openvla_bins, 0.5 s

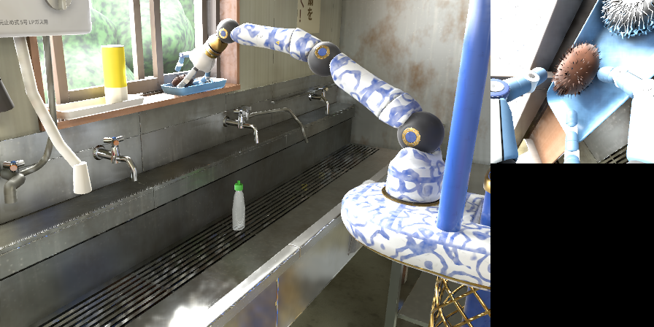R -208 -293 1567, -62 48 62, 53 84 -11, 74, tips 0 -44 146, 39 22 146, -42 23 146. Camera 716, 0 -95 -31

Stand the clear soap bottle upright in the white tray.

139 115 116 128 128 128 132 128 127 128 128 128 129 128 128 128
